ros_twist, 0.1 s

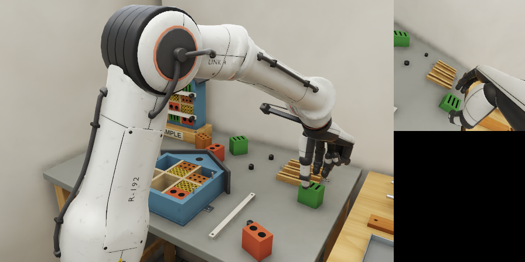R 697 12 910, 0 0 -100, 100 6 0, 64, tips 22 24 176, 33 109 178, 9 109 178, -14 57 94, -31 55 85. Base. Camera -73 -354 1384, 63 67 -39, 73 -69 -2

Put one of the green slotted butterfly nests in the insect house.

twist: {linear: {x: 0.000, y: 0.008, z: -0.073}, angular: {x: 0.00, y: 0.00, z: 0.00}}
gripper: {position: 0.054}
thumb: {thumb_x: 0.000, thumb_y: 0.000, thumb_z: 0.000}
index: {index_x: 0.000, index_y: 0.000, index_z: 0.000}
middle: {middle_x: 0.000, middle_y: 0.000, middle_z: 0.000}
ring: {ring_x: 0.000, ring_y: 0.000, ring_z: 0.000}
little: {little_x: 0.000, little_y: 0.000, little_z: 0.000}
cmd_vel: {linear: {x: 0.000, y: 0.000}, angular: {z: 0.00}}
